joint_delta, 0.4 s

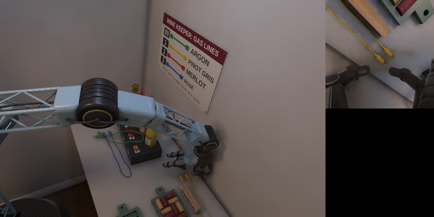R joints -5 76 11 49 -6 58 -148, 937 163 51, -5 9 -99, -93 36 8, 43, tips 0 -35 158, 30 125 157, 0 32 160, -30 124 157. Torso joints 601. Base. Camera 677 -432 942, 10 76 -64, 99 -3 12

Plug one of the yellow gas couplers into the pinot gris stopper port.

R509529514483484495434498t500501500i500500499m500499500r500500500 B500500500
